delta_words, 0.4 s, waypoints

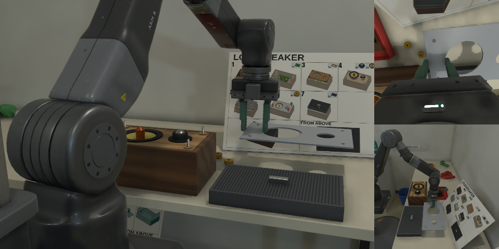R 164 276 997, 0 100 0, 94 1 -33, 42. Base. Camera 381, 0 26 97, 100 1 0

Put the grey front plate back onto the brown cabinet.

R left 83 up 48 tipaway 0 close 10 B501500500
